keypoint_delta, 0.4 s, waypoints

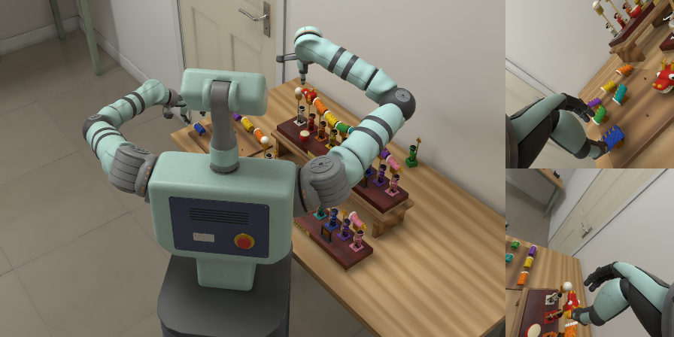R 133 1025 1553, 1 100 5, 9 -5 99, 39, tips 12 13 105, 20 65 105, 6 65 105. L -220 1283 1699, 21 97 13, -81 24 -53, 43, tips 12 -11 104, 20 -67 105, 6 -67 105. Base. Camera 1381, -1 67 74, 100 2 0

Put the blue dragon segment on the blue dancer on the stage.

R586537503574489504533498491t500500500i500500501m500500500 L501513503496502499503500504t500500500i500500500m500500500 B500500500
